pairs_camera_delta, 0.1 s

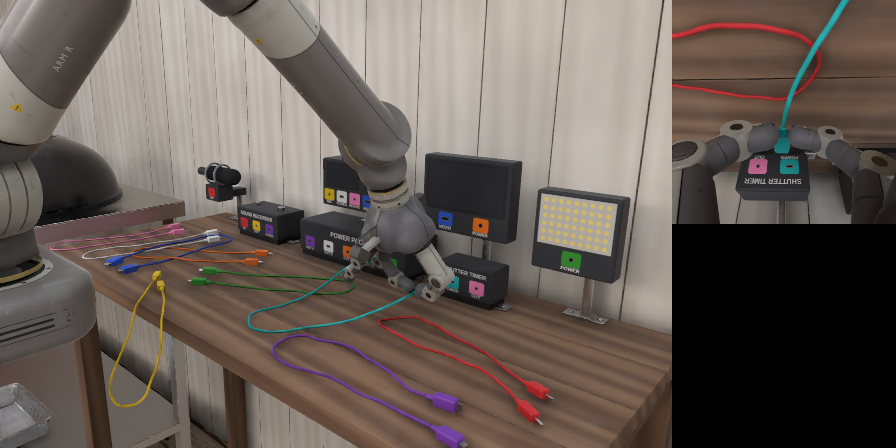R 132 111 918, 28 84 47, -66 -19 73, 8, tips 0 -17 159, 30 126 155, 0 14 160, -30 117 164. Base. Camera 392, 0 -97 -25

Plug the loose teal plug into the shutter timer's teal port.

position x=+21 y=+5 z=+28 rotation rx=+0.0 ry=-3.8 rz=-1.5 grip=-8 thumb thumb_x=+0 thumb_y=+13 thumb_z=-9 index index_x=+0 index_y=+0 index_z=+0 middle middle_x=+0 middle_y=-21 middle_z=-13 ring ring_x=+0 ring_y=+4 ring_z=-3 | base forward=+0 left=+0 turn_left=+0.0
